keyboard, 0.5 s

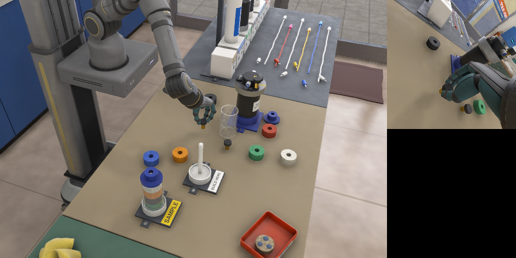R 41 769 923, 0 100 0, 79 0 61, 17, tips 13 22 104, 18 51 106, 3 53 105. Base. Camera 830, 1 66 75, 100 -1 0

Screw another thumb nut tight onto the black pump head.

> d1 r6 w1 k1 l1 x15
